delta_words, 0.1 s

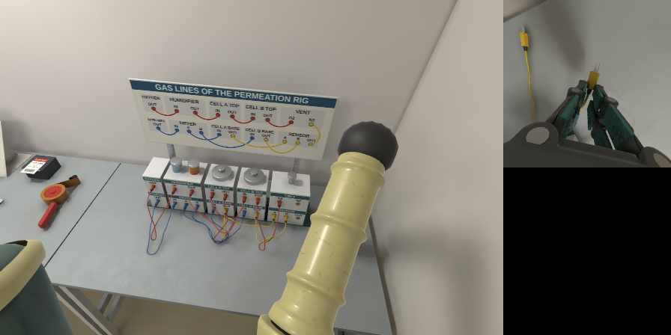R 385 997 664, 2 100 -2, -72 0 -69, 13. Camera 1945, 2 68 73, 100 -3 0

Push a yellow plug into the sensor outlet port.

R left 28 up 14 near 13 ccw 18 close 13
